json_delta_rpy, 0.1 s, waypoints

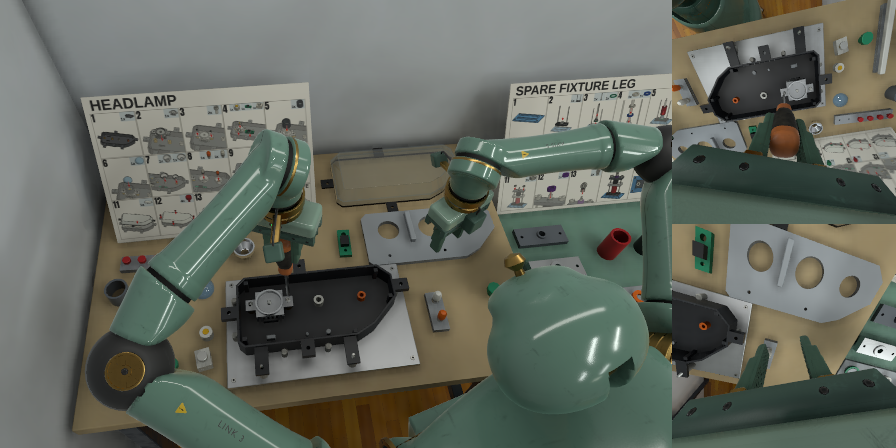R 479 -97 129, 1 0 -100, 27 -96 0, 44. L 503 210 215, 0 0 -100, 60 80 0, 29. Base. Camera 89 314 902, 52 -24 -82, -37 -93 4

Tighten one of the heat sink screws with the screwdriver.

{"right": {"position": {"x": 0.1, "y": 0.1, "z": -0.1}}, "left": {"position": {"x": 0.8, "y": 1.1, "z": -9.6}, "grip": 0.00}, "base": {"forward": -0.1, "left": -0.3, "turn_left": 0.0}}
